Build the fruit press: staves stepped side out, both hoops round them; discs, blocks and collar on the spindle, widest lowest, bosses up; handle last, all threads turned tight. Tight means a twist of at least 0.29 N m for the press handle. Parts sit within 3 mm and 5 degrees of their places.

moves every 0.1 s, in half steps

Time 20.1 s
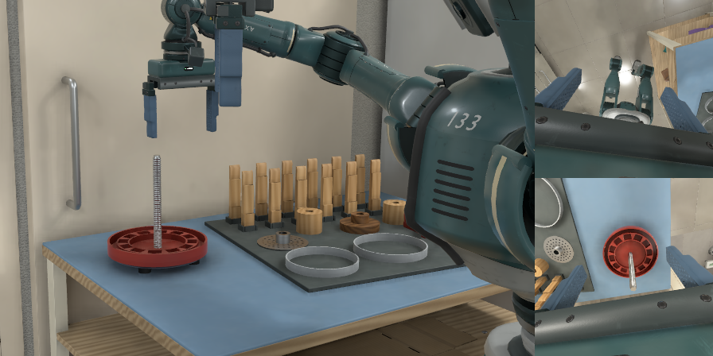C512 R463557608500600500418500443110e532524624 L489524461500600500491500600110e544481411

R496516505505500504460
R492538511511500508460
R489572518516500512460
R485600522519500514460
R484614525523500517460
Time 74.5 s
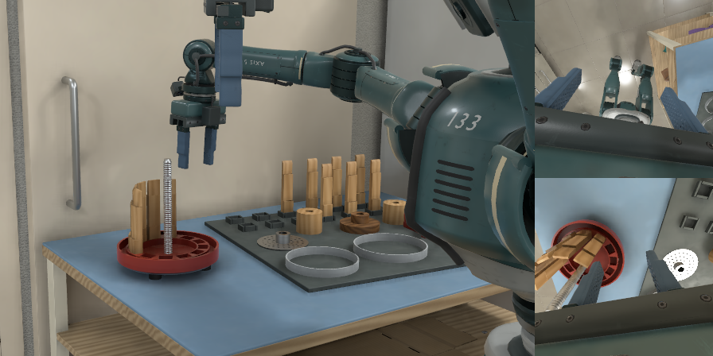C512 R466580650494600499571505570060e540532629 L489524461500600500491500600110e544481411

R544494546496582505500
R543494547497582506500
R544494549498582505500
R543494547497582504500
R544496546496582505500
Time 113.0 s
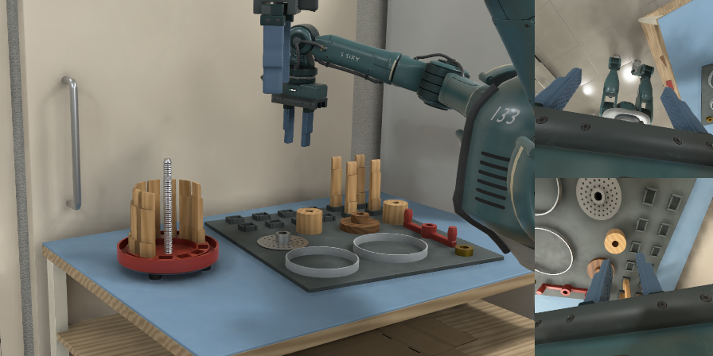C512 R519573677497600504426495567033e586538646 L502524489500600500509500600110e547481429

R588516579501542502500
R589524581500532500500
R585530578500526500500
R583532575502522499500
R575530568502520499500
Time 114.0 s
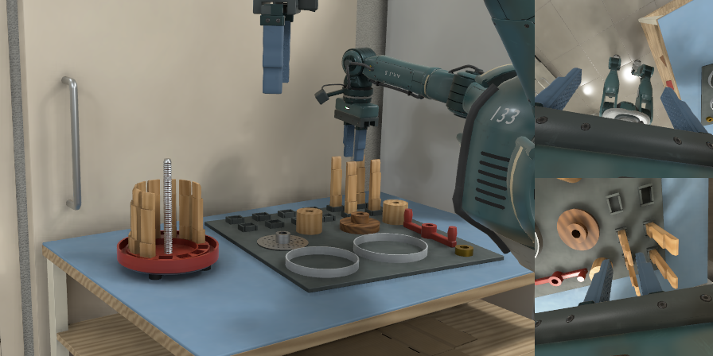C512 R549586706497600505457494590033e599542647 L502524489500600500509500600110e547481429

hold
R501518502
R500536504499498498500
R502540503
R499532503500500500467
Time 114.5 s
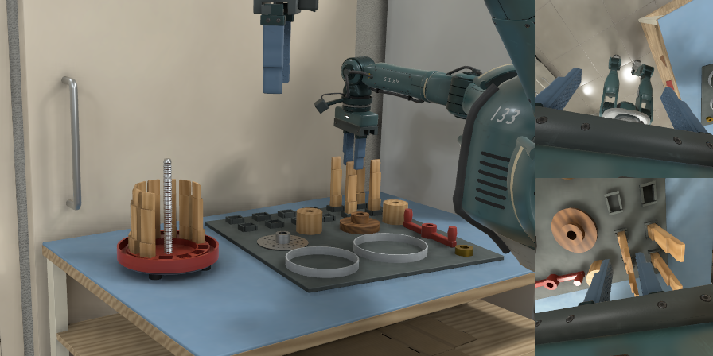C512 R549592706498600505456495590033e599543647 L502524489500600500509500600110e547481429

R501518502
R500506500
hold
hold
hold
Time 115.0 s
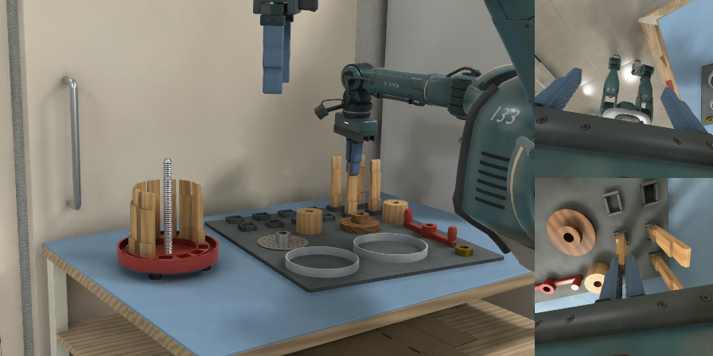C512 R549594706498600505456494590007e599543647 L502524489500600500509500600110e547481429

R500496500
R499474498
R494452490500494500500
R470444462503472498500
R445450435506450499500
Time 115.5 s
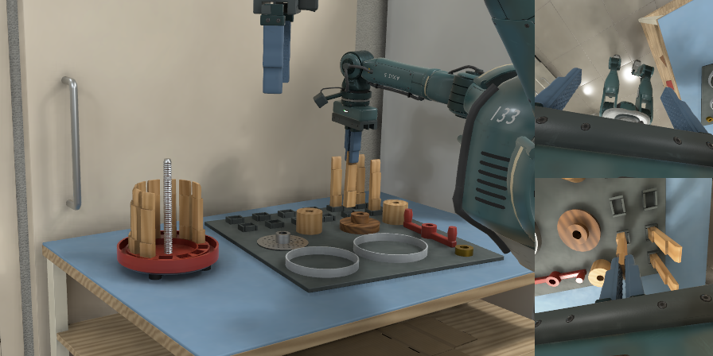C512 R547586703497600506448494585006e600542647 L502524489500600500509500600110e547481429

R430458416508440498500
R427466410506440499500
R422480406504452500500
R423494403503466501500
R422502402503470501500
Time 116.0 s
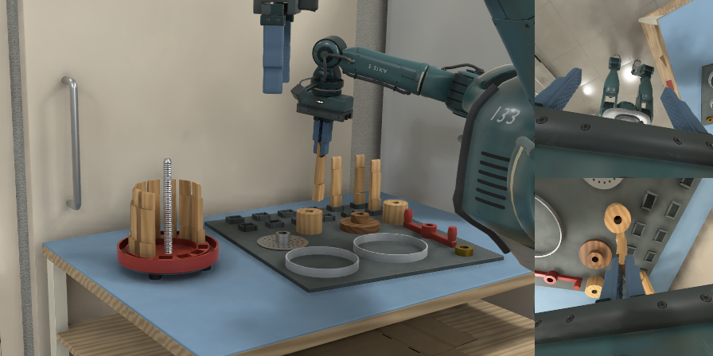C512 R527578678494599511415489552006e598542647 L502524489500600499509500600110e547481429

R419504401503472501500
R421506404503474501500e455484498 Le498500501
R421506404503472501500e451480495
R422502406502472503500e443482493
R422508402501472502500e434486489
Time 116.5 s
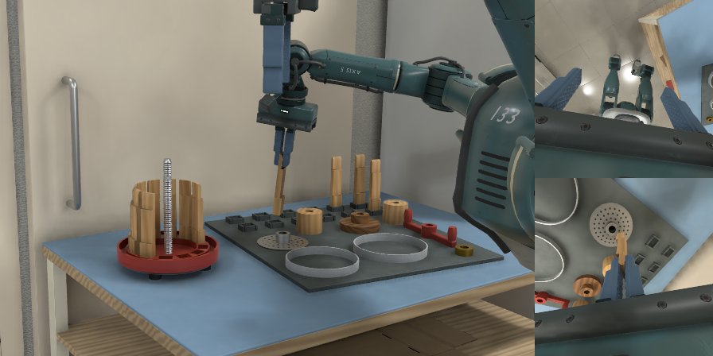C512 R506580652490599512405487527006e585538646 L502523489500600500509500600110e547481429

R423506403504474503500e434484484
R423506403504474503500
R423502403504472503500
R426506409503474501500
R431508426501480502500
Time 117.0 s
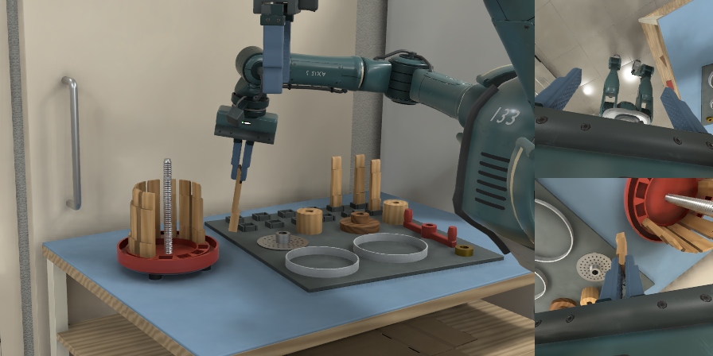C512 R485581626486598512401486502006e564534639 L502524489500600499509500600110e547482429

R441512448501486502500
R451512475501492502500
R464514493
R479508500
hold
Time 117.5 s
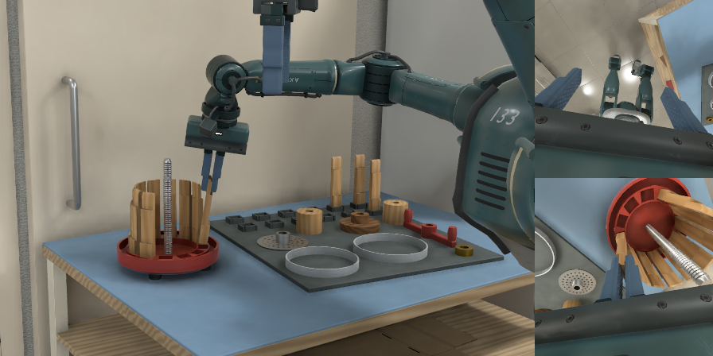C512 R473584619485598512401485496006e553534633 L502524489500600500509500600110e547482429

hold
hold
hold
R501504502503500501500
R500508504
R500510504503502501500
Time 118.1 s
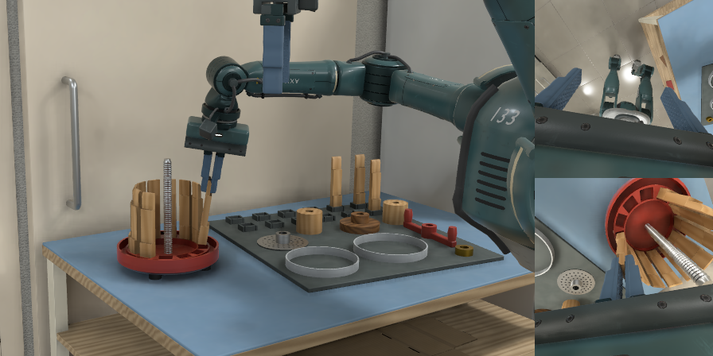C512 R473585619484598513401485495006e554535633 L502524489500600500509500600110e547482429

R499510503
R500508500500500500500
R502508499
R504506495
R504504495499500498500
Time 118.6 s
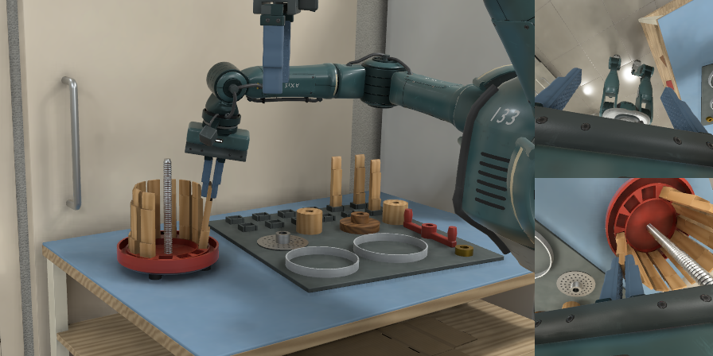C512 R474587619484598514401485496006e554535633 L502524489500600500509500600110e547482429

R495502503492500491500
R485504511486500480500
R482508513486500478500
R485512513487500482500
R490510510492500491500
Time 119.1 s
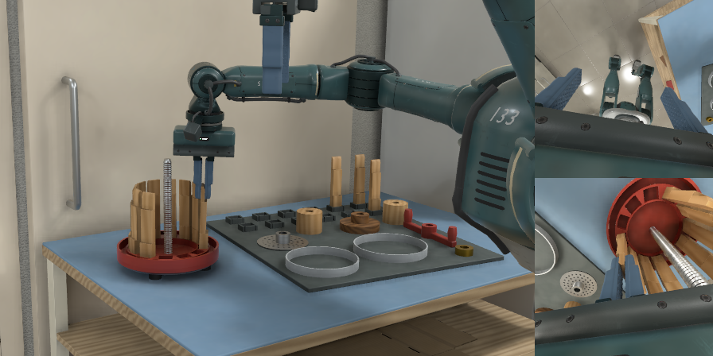C512 R470589621498600503400498497006e546536627 L502524489500600500509500600110e547482429

R496506505497500495500
R498504501499500498500
hold
hold
R501500502500500500520
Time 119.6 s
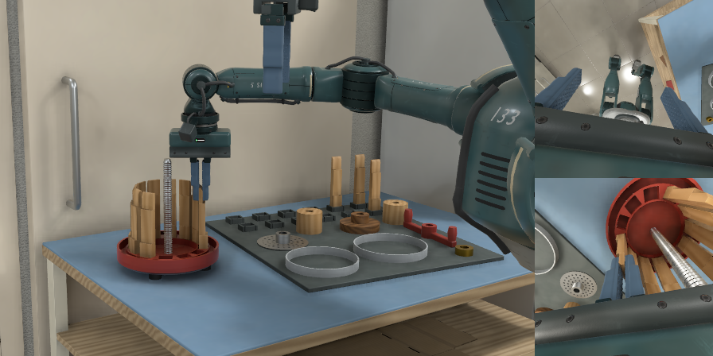C512 R470590622500600502400500497006e544537626 L502524489500600500509500600110e547482429

hold
hold
hold
R500496500
R500474500
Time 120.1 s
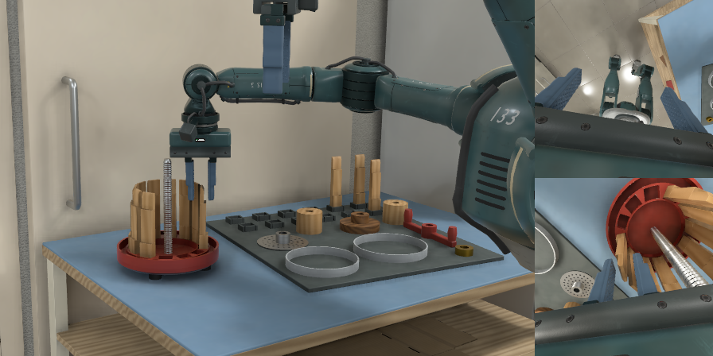C512 R470590622500600502400500497026e544537626 L502524489500600500509500600110e547482429

R505452504501504502540
R529452534500516504540
R554466568500530504540
R571478589501538506533e576492554
R575484593500540509500e589496553
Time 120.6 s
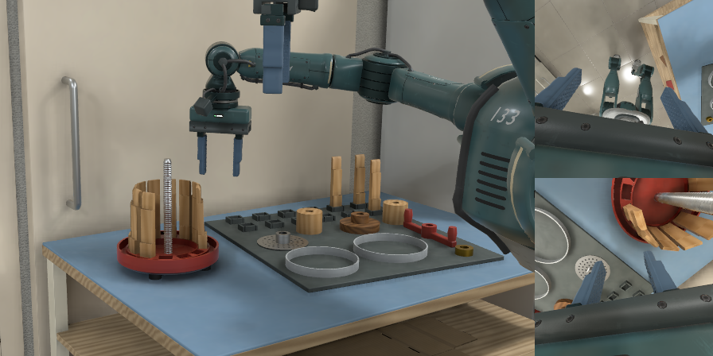C512 R480580635497600503401497516058e556533634 L502524489500600500509500600110e547482429

R578486594500542509500
R579488596501542506500
R578492598503542505500
R579496600504542507500
R580498597506542506500
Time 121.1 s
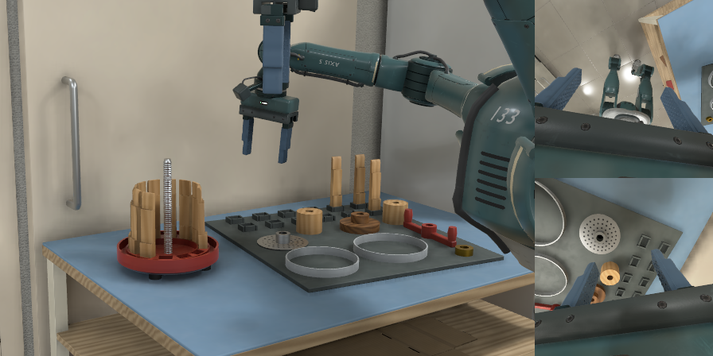C512 R501577661491599507416489553073e578536644 L502524489500600500509500600110e547482429

R580498597506542506500
R578500598506542506500
R578502598506540506500
R580506597505534504500
R583510598504526503500
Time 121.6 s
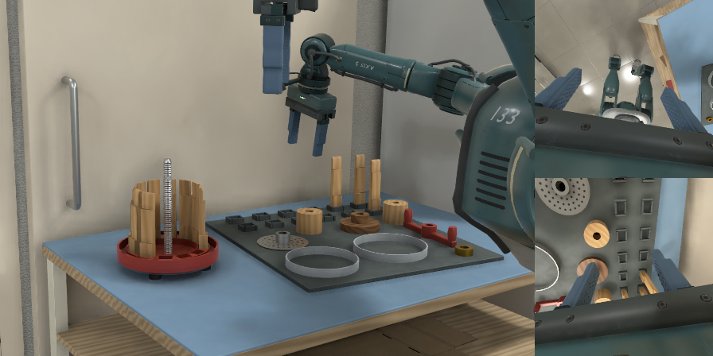C512 R523577688490598515442482580073e593540647 L502524489500600500509500600110e547482429

R581514599504520503500
R580516597504518503500
R572514588503514501500
R561514576503512501500
R537522550
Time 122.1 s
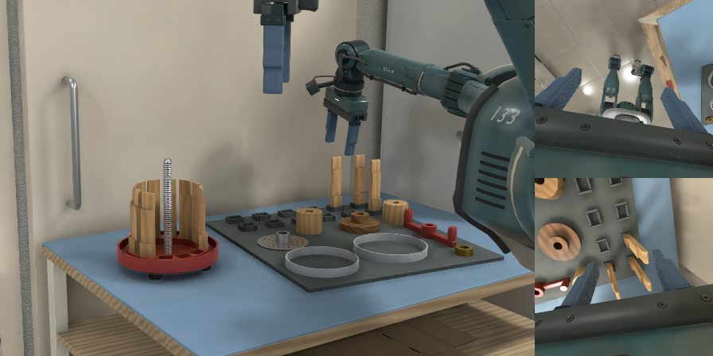C512 R543581713490598518456479587073e596541647 L502524489500600500509500600110e547481429

R514528524502502499500
R500518509
R497506502
hold
hold
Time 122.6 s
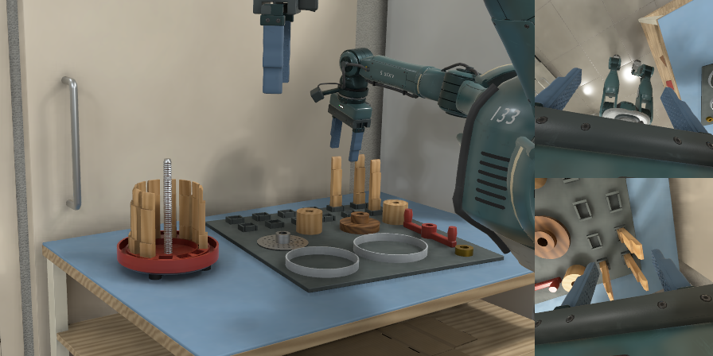C512 R545585716491598519457479588073e595541647 L502524489500600500509500600110e547481429

R497520504
R497540506499502503500
R497544506
R497534506500500500460
R497518504500498500460
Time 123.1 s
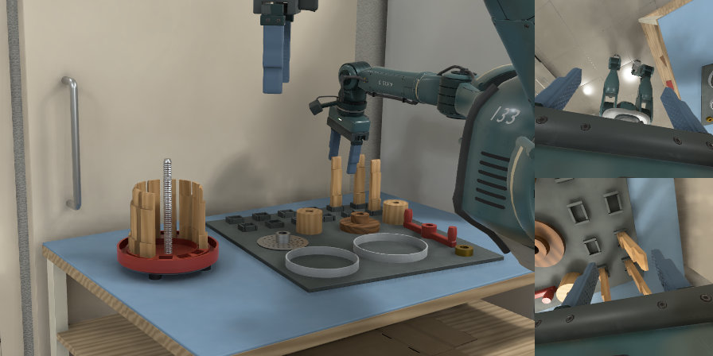C512 R544594717490598519458479588073e594542647 L502524489500600500509500600110e547481429

R498506501500500500460
R500500500500500500460
R500500500500500500460
R500500500500500500460
R500500500500500500464
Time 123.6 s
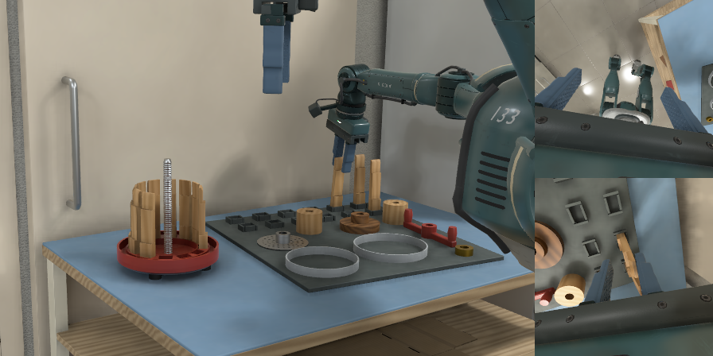C512 R544594717490598519457479588028e593542647 L502524489500600500509500600110e547481429

hold
hold
hold
hold
hold
R499496498
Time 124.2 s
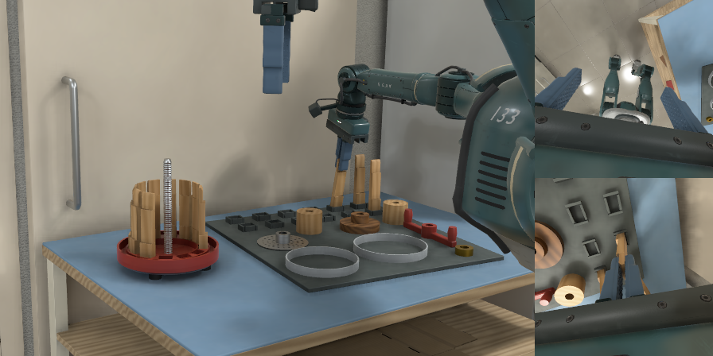C512 R544594717490598519457479588006e593542647 L502524489500600500509500600110e547481429

R500476491
R495454480500498500500
R476452449499492498500
R452464419501484497500
R436470403502480495500
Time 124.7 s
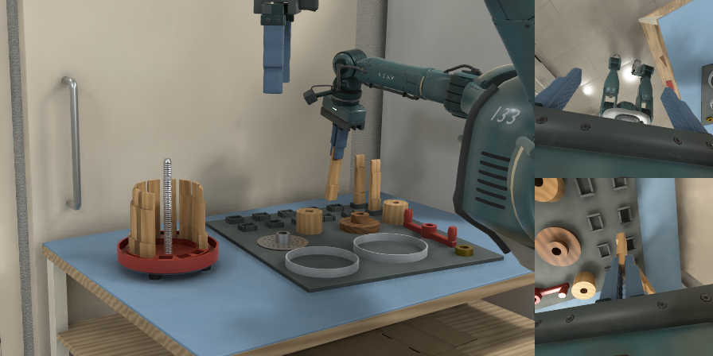C512 R539585707490598519452479585006e599542647 L502524489500600500509500600110e547481429

R433470398500480496500
R432474396500480496500
R432480396500480496500
R430486392500478496500
R430492392500478496500e462484498 Le498500501
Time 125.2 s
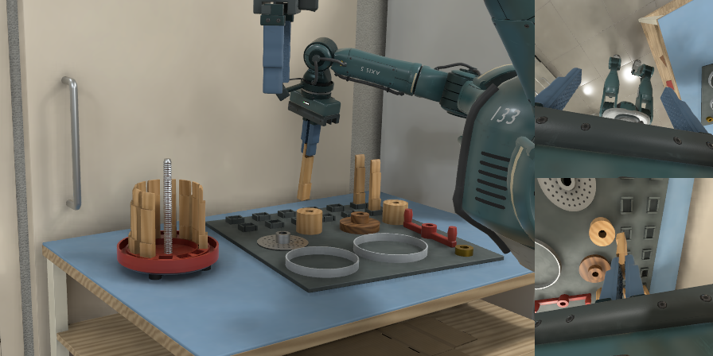C512 R521578679491598518435480574006e595541647 L502524489500600499509500600110e547481429

R430496392500478496500
R431496394500480496500
R433504393502480495500
R430502392503478496500
R432502396501480497500
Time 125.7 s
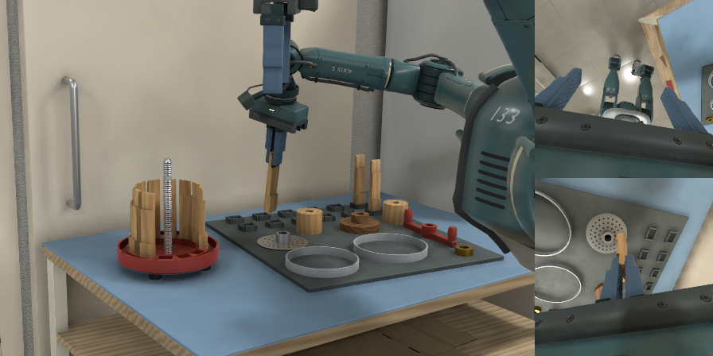C512 R502578649492598518421482559006e580536645 L502524489500600500509500600110e547482429

R432504396501484497500
R431506394501488497500e419482470
R431508394502490499500e418482464
R432508396500492500500e418482457
R434510399500492500500
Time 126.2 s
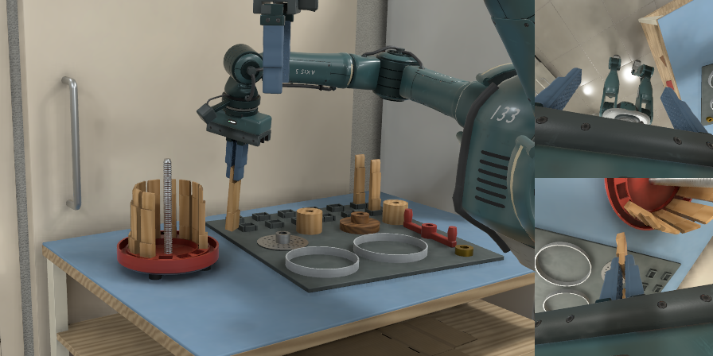C512 R484580621492598518415484549006e558532635 L502524489500600500509500600110e547481429

R438510422500494500500
R446514448500496500500
R456516483
R466514505500498500500
R483508510
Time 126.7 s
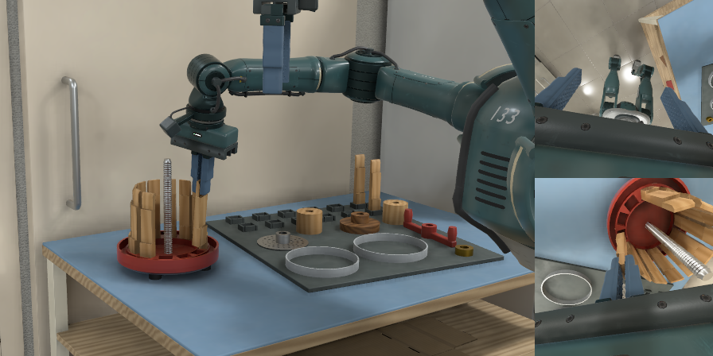C512 R470584609492598518413485546006e544532625 L502524489500600500509500600110e547481429

hold
hold
hold
R501504502
R503508501
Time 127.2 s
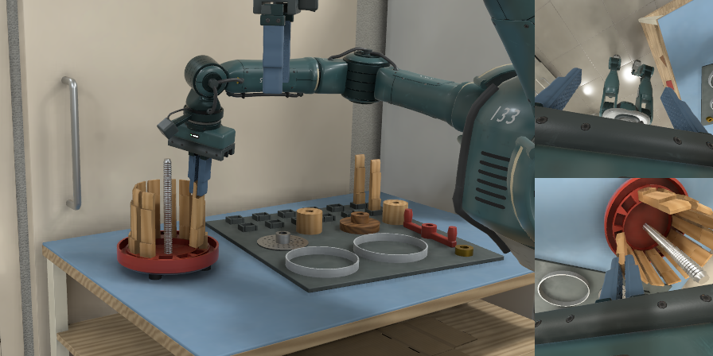C512 R469584610492598518413484546006e544532625 L502524489500600500509500600110e547481429

R503510501
R502510499
R500510500
R500508500
R503506496
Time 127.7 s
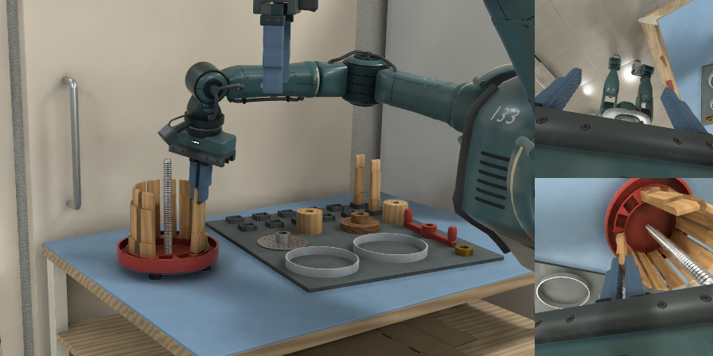C512 R470587610492598518413484546006e544534626 L502524489500600500509500600110e547481429

R502504495497500499500
R496502505489500497500
R492504514479500491500
R491508521476500490500
R491510521480500493500
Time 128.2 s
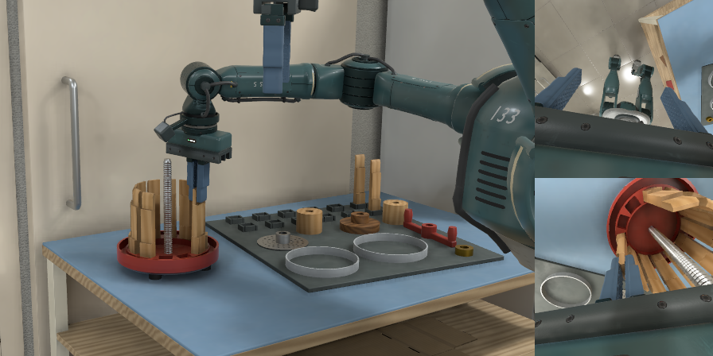C512 R469588612497600506412495548006e543535625 L502524489500600500509500600110e547481429

R492508514488500495500
R495506507
R499504503
R501502502500500500500
hold
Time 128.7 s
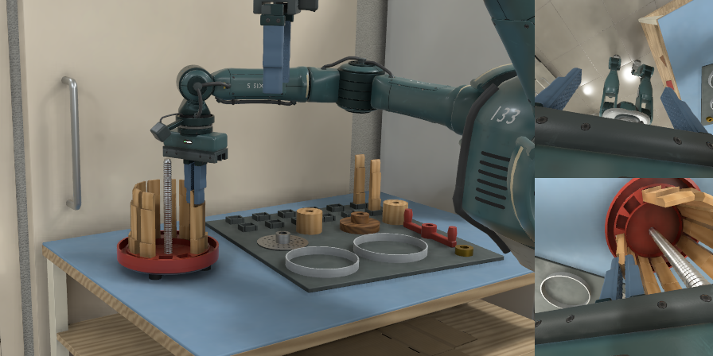C512 R468590614500600501412499548006e542537624 L502524489500600500509500600110e547481429

hold
R500500500500500500520
hold
hold
hold
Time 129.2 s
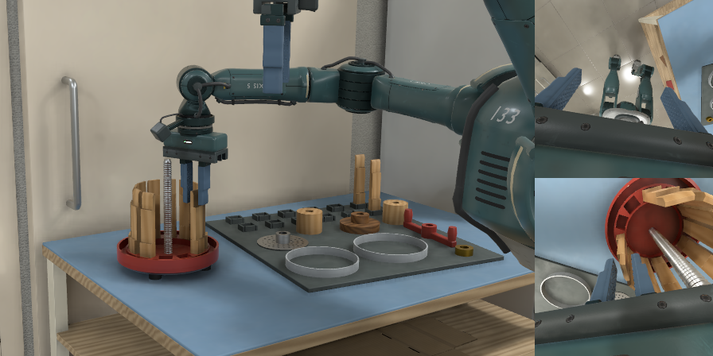C512 R468590614500600500412500548026e542537624 L502524489500600500509500600110e547481429

R498494501
R500472500
R505452504500504500534
R526454522501530497500
R549466542501558493500
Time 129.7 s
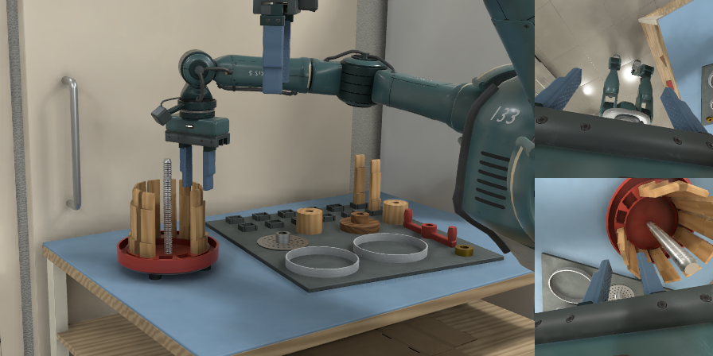C512 R470582616501600501417500556040e544534625 L502524489500600500509500600110e547481429

R560476554500572491500
R565480558499578489500
R566482557500580488500
R566482557501580490500
R566482557501580490500
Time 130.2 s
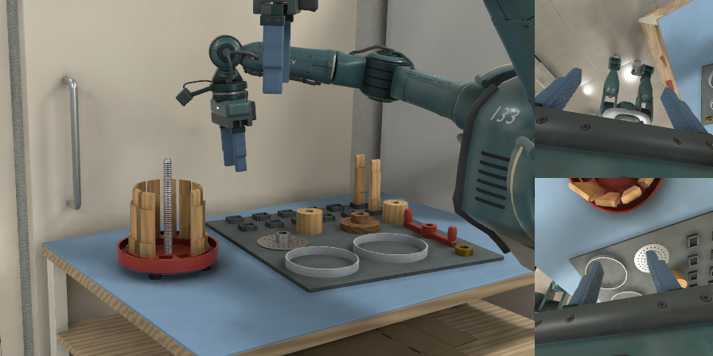C512 R487576632509600497475506597060e556533634 L502524489500600500509500600110e547481429

R567484559499582489500e550494527
R565486555497580490500
R565488555496580493500
R563492554493580495500
R563496554490582499500
